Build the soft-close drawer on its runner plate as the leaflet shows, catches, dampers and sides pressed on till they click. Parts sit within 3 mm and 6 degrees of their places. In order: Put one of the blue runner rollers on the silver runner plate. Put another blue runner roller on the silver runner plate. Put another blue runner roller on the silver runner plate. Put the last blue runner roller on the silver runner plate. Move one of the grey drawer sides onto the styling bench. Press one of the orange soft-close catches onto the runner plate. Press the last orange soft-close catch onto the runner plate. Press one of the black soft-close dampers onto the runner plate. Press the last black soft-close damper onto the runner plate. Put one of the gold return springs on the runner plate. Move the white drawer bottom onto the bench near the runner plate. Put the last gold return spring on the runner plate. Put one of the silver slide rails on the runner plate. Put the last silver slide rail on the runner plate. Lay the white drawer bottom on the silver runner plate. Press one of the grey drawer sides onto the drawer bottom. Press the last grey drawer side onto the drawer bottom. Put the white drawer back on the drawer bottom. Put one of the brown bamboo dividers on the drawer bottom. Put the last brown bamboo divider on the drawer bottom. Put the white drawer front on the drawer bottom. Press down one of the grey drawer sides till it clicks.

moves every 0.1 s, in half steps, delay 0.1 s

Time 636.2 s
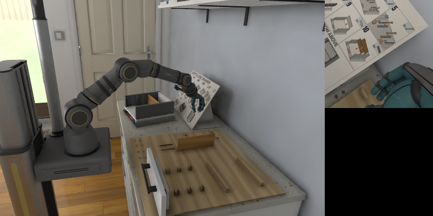C522 R547619542501600499585499552018t512524605i518554605m504554605e462552486

R493520420500422500500
R494518424502420500500
R494516426502418502500
R494516426502416502500
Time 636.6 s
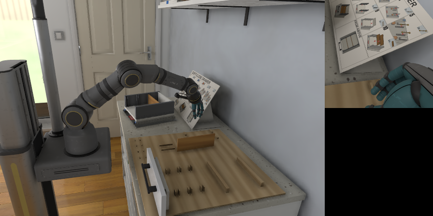C522 R546623530502600499559500581018t512524605i518554605m504555605e467554470

R494518424502416502500
R493520422502418502500
R491520422500420502500
R491520422500426502500
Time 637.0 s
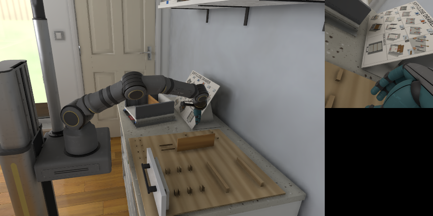C522 R545626519501600500519500598018t512524605i518554605m504555605e473563460

R492522424500434502500
R492520430500444504500
R493518436498456502500
R493512456498472502500
